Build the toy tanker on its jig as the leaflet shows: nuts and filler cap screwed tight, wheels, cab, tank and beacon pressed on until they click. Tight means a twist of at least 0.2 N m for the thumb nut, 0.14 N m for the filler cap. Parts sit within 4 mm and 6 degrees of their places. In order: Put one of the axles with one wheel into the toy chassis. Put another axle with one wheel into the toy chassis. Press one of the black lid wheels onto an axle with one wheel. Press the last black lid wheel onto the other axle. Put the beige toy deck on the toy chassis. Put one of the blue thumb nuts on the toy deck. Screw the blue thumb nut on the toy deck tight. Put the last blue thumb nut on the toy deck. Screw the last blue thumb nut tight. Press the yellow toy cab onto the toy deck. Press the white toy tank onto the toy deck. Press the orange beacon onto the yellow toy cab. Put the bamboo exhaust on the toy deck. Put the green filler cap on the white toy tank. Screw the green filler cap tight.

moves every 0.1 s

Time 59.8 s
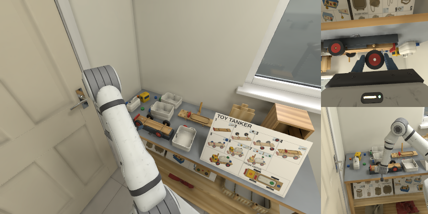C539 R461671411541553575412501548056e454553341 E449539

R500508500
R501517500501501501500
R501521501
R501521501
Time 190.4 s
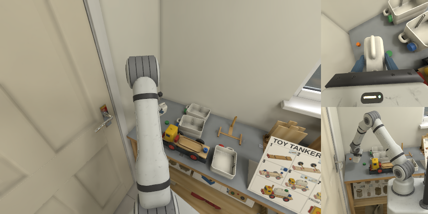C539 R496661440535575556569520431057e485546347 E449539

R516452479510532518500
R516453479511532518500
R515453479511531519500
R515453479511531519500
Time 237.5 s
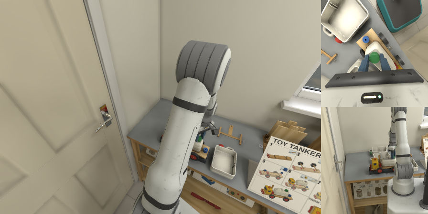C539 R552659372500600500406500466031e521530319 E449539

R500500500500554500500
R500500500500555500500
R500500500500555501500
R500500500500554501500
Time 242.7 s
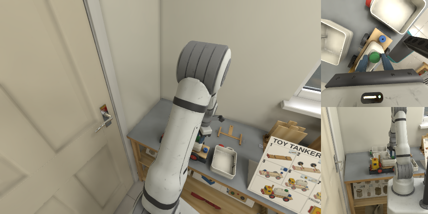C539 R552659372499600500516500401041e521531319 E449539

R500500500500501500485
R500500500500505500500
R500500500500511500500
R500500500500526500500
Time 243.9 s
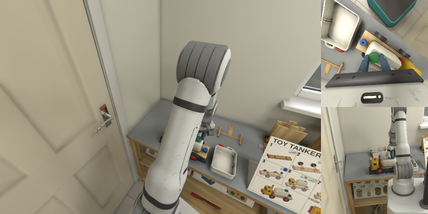C539 R552659372500600500401500483030e521531319 E449539

R500500500500552500500
R500500500500552500500
R500500500500552501500
R500500500500552501500
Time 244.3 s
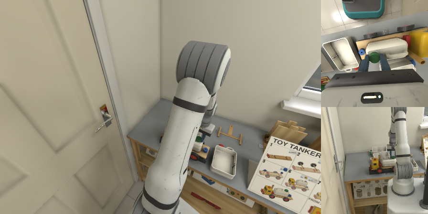C539 R552659372500600500418500558030e521530319 E449539

R500500500500552501500
R500500500500552501500
R500500500500552501500
R500500500500552500500
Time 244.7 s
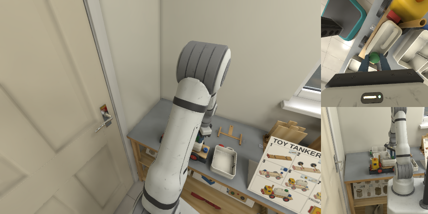C539 R552659372500600500493500600030e521531320 E449539

R500500500500552500500
R500500500500552500500
R501500500500551500500
R500500500500491500500
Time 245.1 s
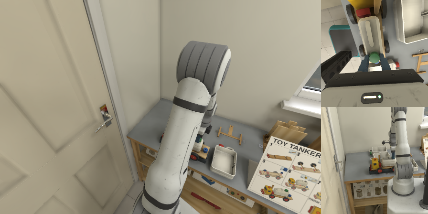C539 R552659372500600500555500583031e521531320 E449539

hold
hold
hold
hold
R499500500500523500500
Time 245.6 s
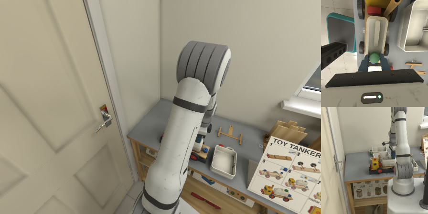C539 R552659372500600500533500594031e521531320 E449539

R499500500500542500500
R500500500500532500500
hold
R500500500
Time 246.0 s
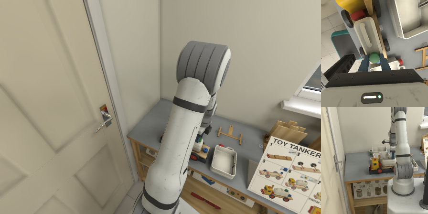C539 R552659372500600500568500573031e521531320 E449539

R500500500500501500500
hold
R500500500500501500510
hold
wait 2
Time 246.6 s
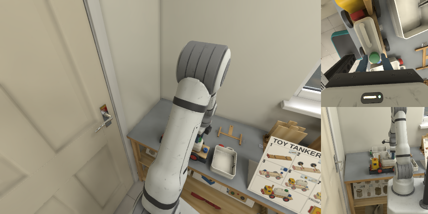C539 R552659372500600500568500573039e521531320 E449539

hold
hold
R500486501502500500500
R500472501505500501509
R499464502512500504500
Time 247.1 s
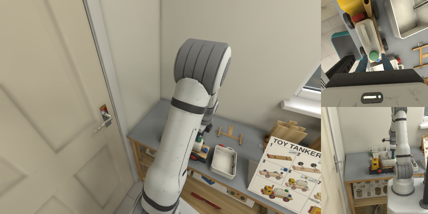C539 R552653372499600503569498573041e519528315 E449539

R498463504519501507517
R499466506522501507500
R499470505521500506507
R500474505519500504500
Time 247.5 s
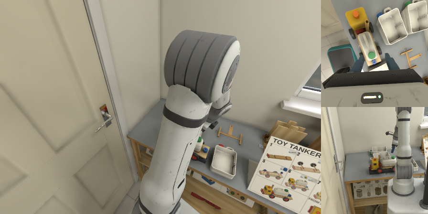C539 R551640374491595529570485570062e514522301 E449539

R500478505517501502504
R500481503515501500500
R500484503512501499500
R501488502508501499500
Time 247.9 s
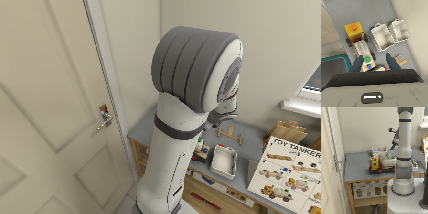C539 R551630376489584553571469563068e510520293 E449539

R500492501506500499500
R500496501504500499500
R500498501502500499503
hold
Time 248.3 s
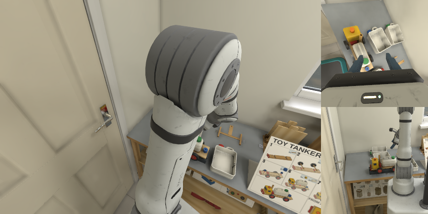C539 R551628376491581558571464561068e509520291 E449539

hold
hold
hold
hold
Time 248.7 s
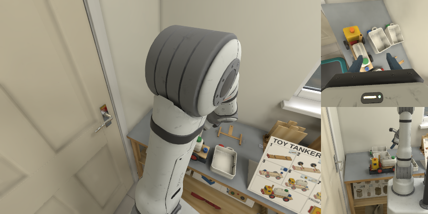C539 R551628377491581558571464561071e509520291 E449539

hold
hold
hold
hold
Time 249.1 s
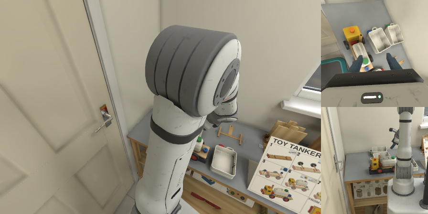C539 R551628377491581558571464561071e509520291 E449539

done
